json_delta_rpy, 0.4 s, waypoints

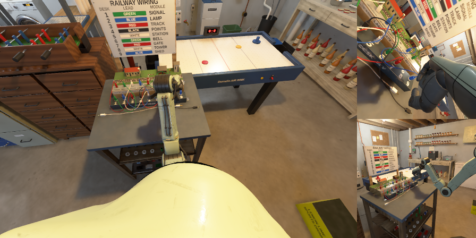R 659 134 117, 22 -32 -92, 95 30 12, 13, tips 22 33 129, 23 78 131, 7 53 89, -14 48 80. Base. Camera 101 15 668, 57 12 -81, 20 -98 0

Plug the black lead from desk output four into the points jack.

{"arm": {"position": {"x": 20.9, "y": -124.5, "z": -73.6}, "rotation": {"roll": -2.4, "pitch": 0.4, "yaw": -3.2}, "grip": 0.10, "thumb": {"thumb_x": 0.2, "thumb_y": 2.4, "thumb_z": 0.5}, "index": {"index_x": 0.2, "index_y": -0.3, "index_z": -0.3}, "middle": {"middle_x": 0.0, "middle_y": 0.1, "middle_z": 0.2}, "ring": {"ring_x": 0.0, "ring_y": 1.0, "ring_z": 0.0}}, "base": {"forward": -0.1, "left": 0.0, "turn_left": 0.0}}
